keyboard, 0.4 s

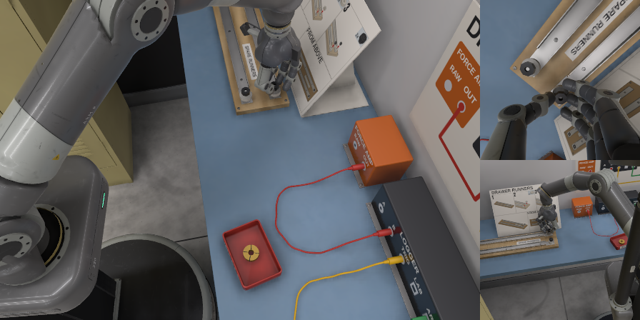R 57 757 694, 0 100 0, 63 0 78, 19, tips 0 -21 176, 30 13 176, 0 22 179, -30 12 176. Camera 820, -4 86 51, 100 5 0

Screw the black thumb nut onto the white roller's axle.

> w1 e48 x15
